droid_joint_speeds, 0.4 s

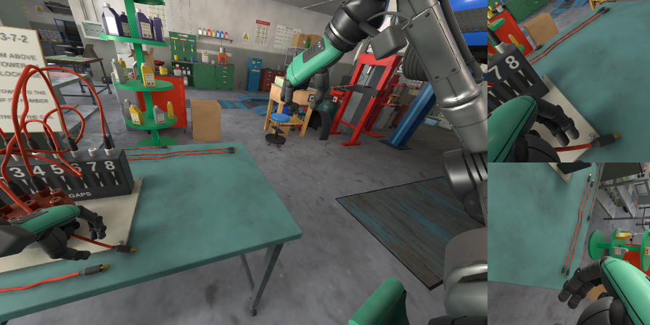R joints 119 76 -61 110 87 -103 -30, 458 -381 1148, 22 -56 -80, 67 68 -30, 24, tips 15 27 125, 24 66 125, 7 66 125, -10 41 66, -21 39 59. L joints 66 62 -57 127 61 -59 41, 490 105 870, -1 -23 -97, -91 41 -8, 24, tips 15 -27 124, 24 -66 125, 7 -66 125, -10 -40 66, -21 -39 60. Torso joints 171. Base. Head -30 22. Camera 180 -46 1233, 70 -46 -54, -49 -87 11

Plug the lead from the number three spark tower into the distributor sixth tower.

[0.00, 0.00, 0.00, 0.00, 0.00, 0.00, 0.00, 0.75, 0.000, 0.000, 0.000, 0.000, 0.000, 0.000, 0.000, 0.000, 0.000, 0.000, 0.000, 0.000, 0.000, 0.000, 0.000, -0.09, 0.02, -0.04, 0.01, -0.10, 0.13, 0.08, 0.75, 0.000, 0.000, 0.000, 0.000, 0.000, 0.000, 0.000, 0.000, 0.000, 0.000, 0.000, 0.000, 0.000, 0.000, 0.000, 0.000, 0.000, 0.000, 0.000, 0.00, 0.00]
